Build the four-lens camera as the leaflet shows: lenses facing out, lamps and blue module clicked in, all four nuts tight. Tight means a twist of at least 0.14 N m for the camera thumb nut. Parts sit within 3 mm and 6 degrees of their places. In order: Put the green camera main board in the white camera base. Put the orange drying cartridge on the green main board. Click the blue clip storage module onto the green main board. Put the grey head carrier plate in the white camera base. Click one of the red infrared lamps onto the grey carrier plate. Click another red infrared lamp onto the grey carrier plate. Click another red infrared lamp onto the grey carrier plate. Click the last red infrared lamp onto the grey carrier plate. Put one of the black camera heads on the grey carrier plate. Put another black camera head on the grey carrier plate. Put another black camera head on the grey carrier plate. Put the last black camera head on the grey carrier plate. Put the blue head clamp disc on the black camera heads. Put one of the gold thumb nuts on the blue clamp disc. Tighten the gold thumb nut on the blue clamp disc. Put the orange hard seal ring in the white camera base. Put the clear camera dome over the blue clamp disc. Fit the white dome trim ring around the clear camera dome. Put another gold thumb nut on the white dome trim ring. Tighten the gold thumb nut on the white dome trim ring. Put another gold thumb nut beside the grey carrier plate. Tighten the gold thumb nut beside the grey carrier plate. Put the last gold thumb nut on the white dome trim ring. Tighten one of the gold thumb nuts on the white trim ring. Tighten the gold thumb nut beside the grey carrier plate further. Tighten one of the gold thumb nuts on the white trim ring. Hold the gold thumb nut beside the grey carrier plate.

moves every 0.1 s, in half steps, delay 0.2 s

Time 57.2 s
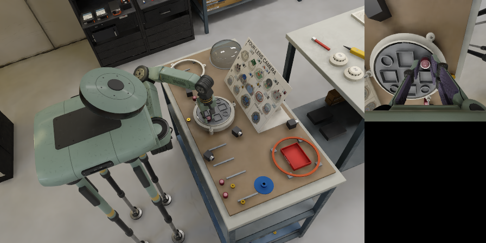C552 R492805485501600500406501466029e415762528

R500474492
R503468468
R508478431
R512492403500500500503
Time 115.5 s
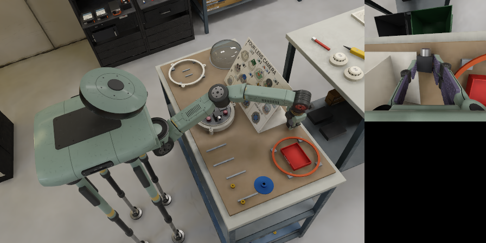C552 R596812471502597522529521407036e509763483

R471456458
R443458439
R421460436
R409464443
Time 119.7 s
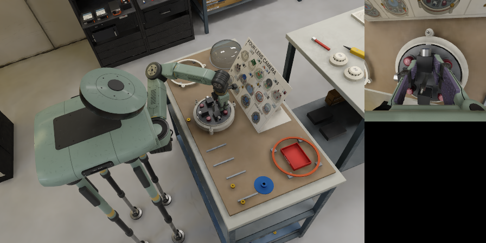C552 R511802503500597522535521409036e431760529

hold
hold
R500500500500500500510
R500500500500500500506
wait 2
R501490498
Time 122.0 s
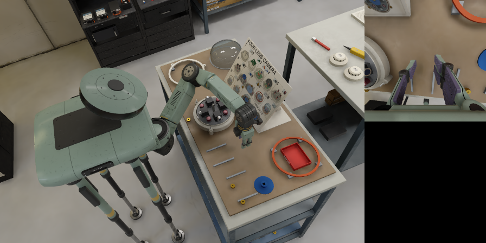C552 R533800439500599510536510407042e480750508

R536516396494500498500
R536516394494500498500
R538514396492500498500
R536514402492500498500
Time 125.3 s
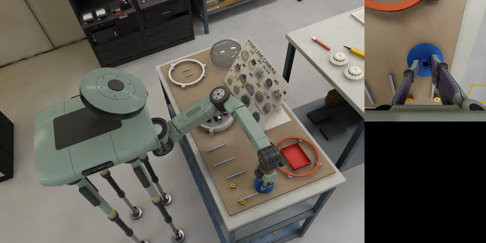C552 R549814394500600500536500407027e511760475

R455472599
R453472601
R453472601
R453472599501502502500
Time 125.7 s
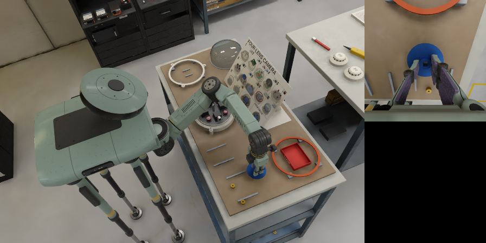C552 R541806410500600500536500407027e503757488

R452472603e428506579
R450472602e426512574
R453472601
R453472599
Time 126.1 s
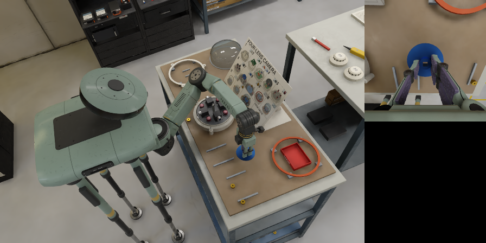C552 R531800431500600500535500406027e488756506

R452472603
R452472605
R453472601e398496540
R452472603502502501500e394494533
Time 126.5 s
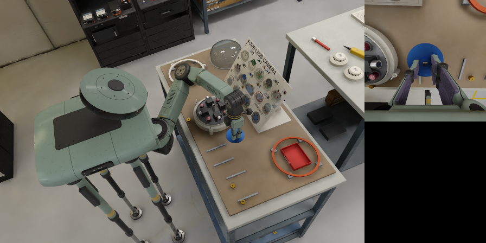C552 R522794452500600500535500406027e470759519

R450470602e391490523
R452472603e393492516
R453474599499500502500e394484506
R453476599e399488501
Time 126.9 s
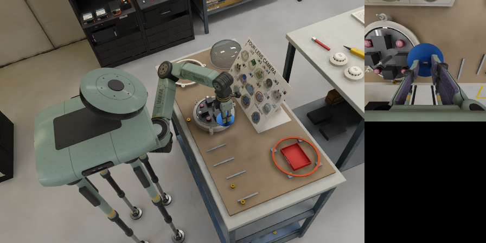C552 R512788474500600500534500406027e448759527

R455488593e407490495
R461506582e421496493
R474518557e447504496
R488522528502502501500
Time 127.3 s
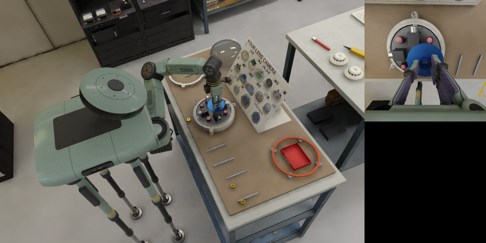C552 R502785494500600499534499406027e427757527

R497518510
hold
R500500500
hold
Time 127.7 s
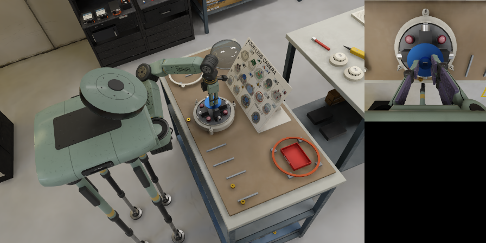C552 R499789500499600500533500406027e419758527

hold
R500504500500498500500
R500508500
R501512498500496500500
R501512498
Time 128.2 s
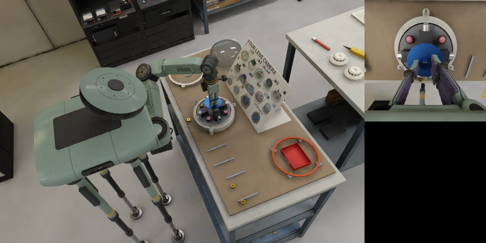C552 R499789500499600500534500406027e419758527

R500510500
R500510500498498499500
R500510500
R500512500500500500500
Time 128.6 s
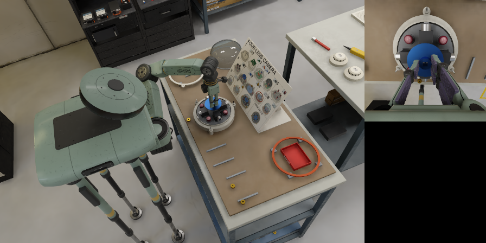C552 R499792500500600500536500407027e419759527

R500512500
R501510498
R500510500
R500510500
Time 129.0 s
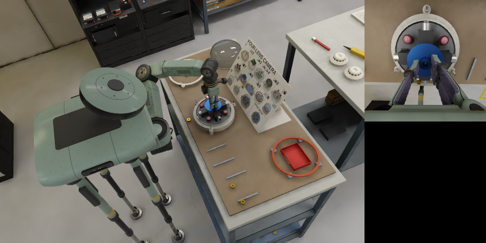C552 R499794499499600500536500407027e419761528

R500512500
R500510500
R500506500
R500500500
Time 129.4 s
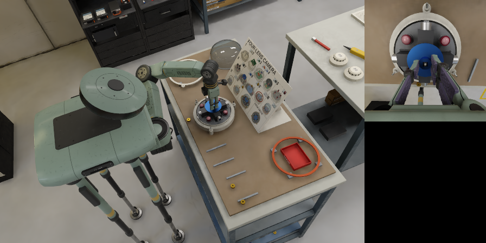C552 R499797499500600500536500407027e418762528

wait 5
R500500500500500500510
R500500500500500500508
hold
hold
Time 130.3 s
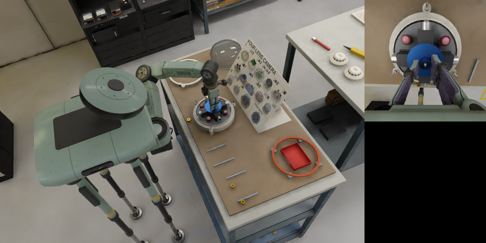C552 R499797499500600500536500407030e418762528

hold
R500486500
R501466502500498500500
R509454526499486502500
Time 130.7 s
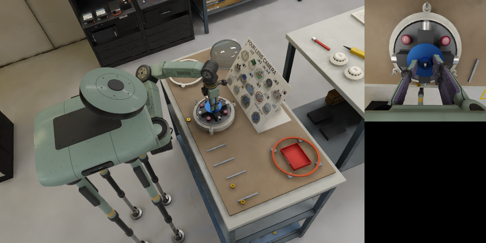C552 R499797499500600500536500407035e418762528

R518456560499468504500
R520476585496454505500
R518500599497448503500
R510516605499448504500
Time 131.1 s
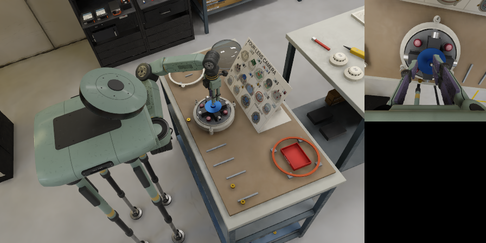C552 R502788508498600499550500414035e419757527

R504522610499448504500
R499522606497450503500
R495522607497450503500
R494522609497448503500
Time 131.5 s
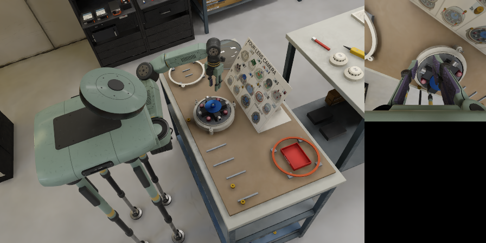C552 R504791532496600494581500441035e420757527

R497522606498448501500
R508522605498448501500
R521524603498448501500
R541524594496446501500
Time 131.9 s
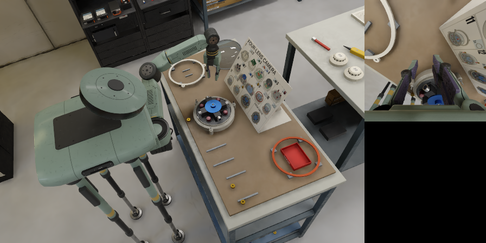C552 R503795552497599489596500472035e423758528

R560524585496446499500
R580526566498452499500
R594530549500458500500
R594532535500466500500
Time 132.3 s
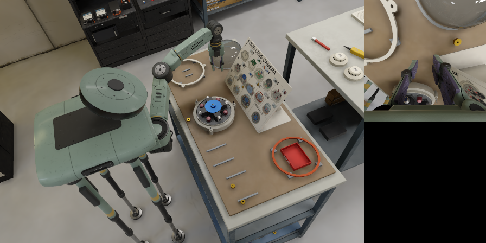C552 R515800573502599484599500514035e445763529

R584534527501472498500
R561532518501480498500
R535532508502488501500
R515522505
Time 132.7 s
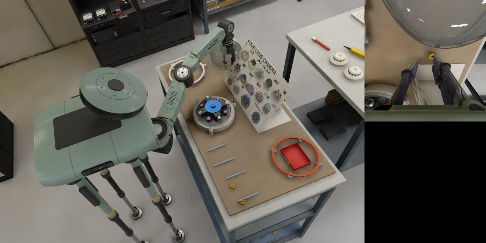C552 R531807578506598483594500534035e471768522

R505510504
hold
hold
R500504500
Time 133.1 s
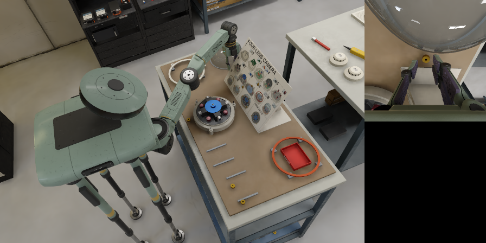C552 R533810579506598484593500536035e473770521

R501514498
R501524498
R502526499
R500522500
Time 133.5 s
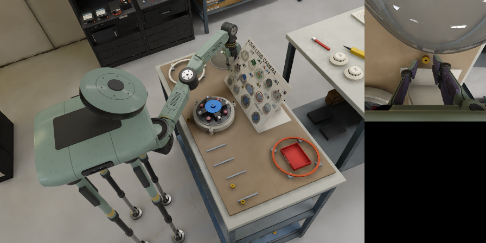C552 R534812579506599484593500536035e471771523

R501512498
hold
hold
R500500500500500500475
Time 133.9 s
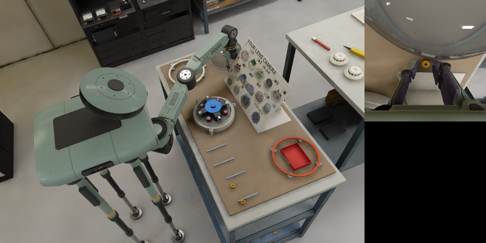C552 R534815579506599484593500536035e469772524

hold
hold
hold
hold
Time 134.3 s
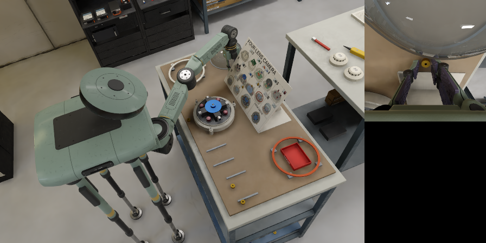C552 R534815579506599484593500536025e469772524

hold
hold
hold
hold
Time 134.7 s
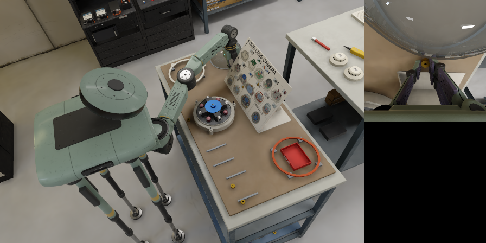C552 R534815579506599484593500536018e469772524

hold
R498480501
R489458501
R465438500500506500500
R436432497500510500500
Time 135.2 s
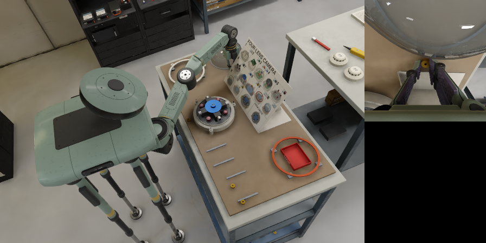C552 R533814579506599484593500536018e469771524

R417438485498516499500
R411450469498522499500
R418462448498528499500
R424470427498532499500
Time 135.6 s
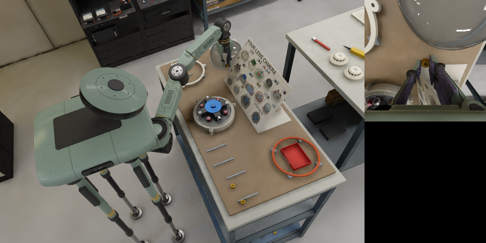C552 R522801578505599484596500530018e456764527

R441474411498536501500
R454474403498538501500
R466474398498538501500
R474474394498538501500e456492493
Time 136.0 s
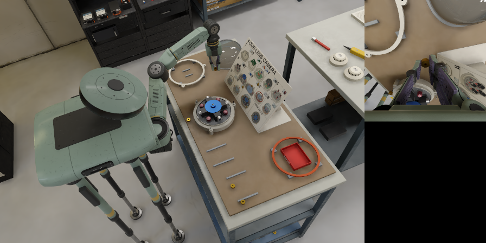C552 R505793561501599484600500504018e427758528

R484474393496538501500
R493474391496536501500
R496474390498536501500
R497474391498536501500
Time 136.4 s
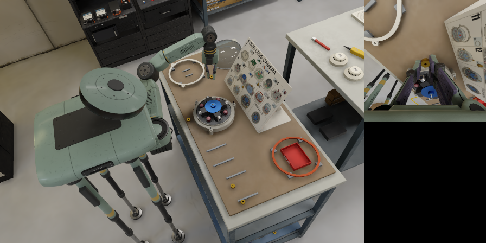C552 R500788539496599484597500477018e419755526

R499476391498536501500e510498501
R501478392498536501500e520502504
R501482400498532501500e522498503
R499488412498528501500
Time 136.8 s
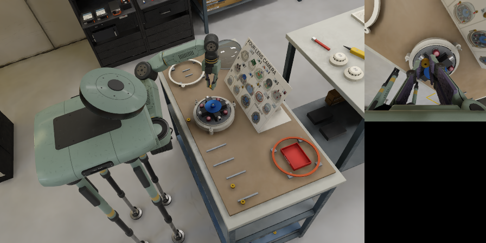C552 R500783519492599486590501456018e419754525

R500502437498520499500
R502514467498510499500
R502512488
hold
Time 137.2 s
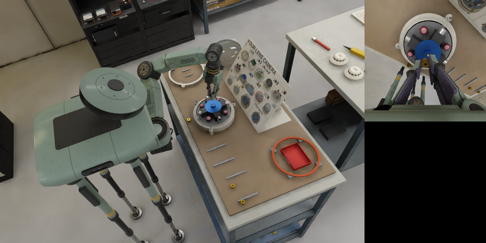C552 R500781501489599488579501439018e423753525

hold
hold
R500502500
R500506500
R500510500
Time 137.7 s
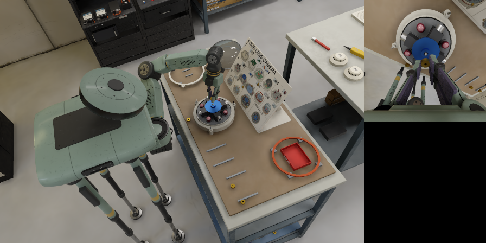C552 R500783500489599487578500438018e423753526

R502510501
R502510501
R500512500501502498500
R500512500
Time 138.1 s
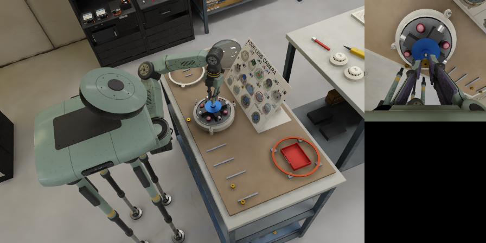C552 R500785500489599487578500438018e423754526

R500510500
R500510500
R500512500
R500512500
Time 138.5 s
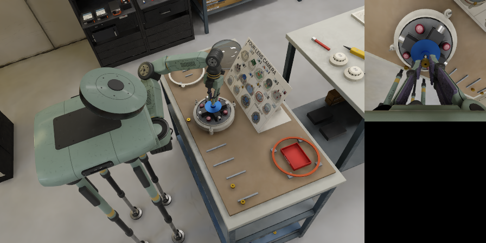C552 R500787500490599487578500437018e423756527

R500512500
R500510500
R500510500
R500510500
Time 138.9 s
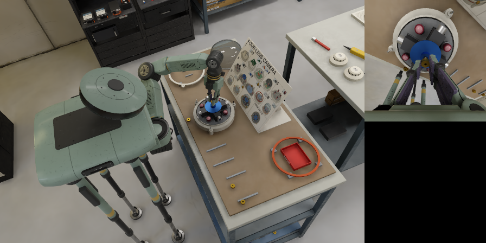C552 R500789500490599487578500437018e422757527

R500508500
hold
hold
R500502500500518500500
